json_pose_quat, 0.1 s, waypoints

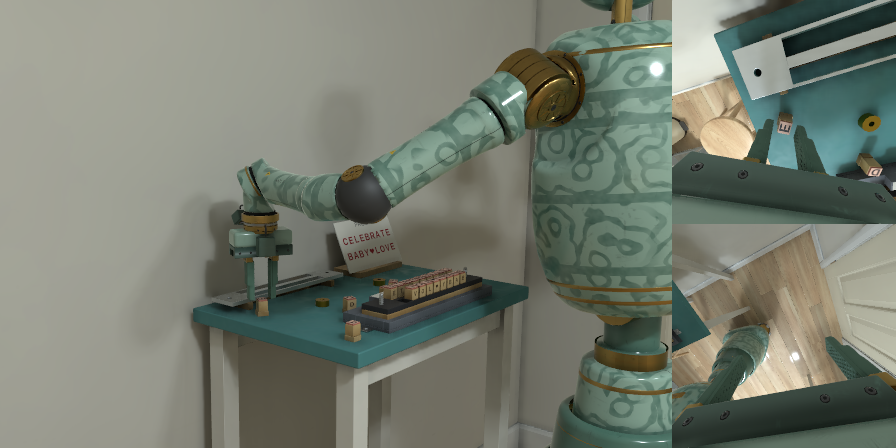R 339 -457 342, 0 0 -100, 0 -100 0, 110. L 483 478 44, 0 0 -100, -31 -95 0, 30. Base. Camera -787 1314 438, 77 -62 -17, -62 -78 1
{"right": {"position": [0.339, -0.457, 0.342], "rotation": [0.001, 1.000, 0.002, 0.000], "gripper": 0.110}, "left": {"position": [0.483, 0.478, 0.044], "rotation": [0.000, 0.987, -0.159, -0.002], "gripper": 0.030}, "base": [0.000, 0.000, 0.000]}

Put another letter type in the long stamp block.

{"right": {"position": [0.339, -0.458, 0.342]}, "left": {"position": [0.482, 0.478, 0.032], "rotation": [-0.002, 0.988, -0.154, -0.001]}, "base": [0.000, 0.001, -0.001]}
